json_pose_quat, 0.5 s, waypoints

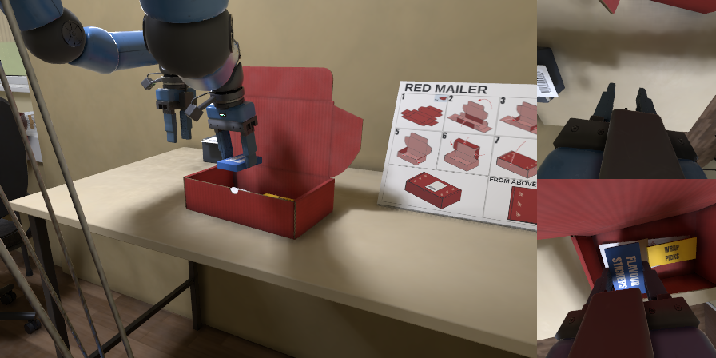R 518 52 111, 21 -1 -98, -3 -100 1, 54. L 573 291 125, 0 0 -100, -100 0 0, 40. Base. Camera -130 -459 325, 79 53 -30, 56 -83 0
{"right": {"position": [0.518, 0.052, 0.111], "rotation": [0.005, 0.994, -0.012, 0.105], "gripper": 0.054}, "left": {"position": [0.573, 0.291, 0.125], "rotation": [0.001, 0.706, -0.709, -0.002], "gripper": 0.040}, "base": [0.000, 0.000, 0.000]}

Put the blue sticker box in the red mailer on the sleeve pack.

{"right": {"position": [0.521, 0.061, 0.110], "rotation": [0.001, 0.994, -0.006, 0.105], "gripper": 0.052}, "left": {"position": [0.572, 0.290, 0.125], "rotation": [-0.001, 0.706, -0.709, -0.001]}, "base": [0.000, -0.001, 0.000]}
